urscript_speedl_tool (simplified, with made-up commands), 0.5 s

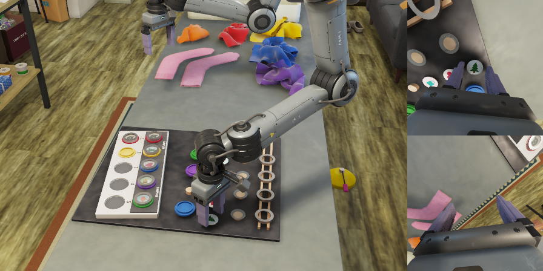R -157 622 1484, 0 100 0, -69 0 -73, 94. L 12 821 864, 0 100 0, -64 0 -77, 49. Base. Camera 859, 0 56 83, 100 1 0

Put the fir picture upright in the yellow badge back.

right: speedl(in_tool([0.000, 0.000, 0.000, 0.00, 0.00, 0.00]), a=5)
right: rq_move(0)
left: speedl(in_tool([0.000, 0.000, 0.014, 0.00, 0.00, -0.05]), a=5)
left: rq_move(152)
set_base([0.000, 0.000, 0.000])
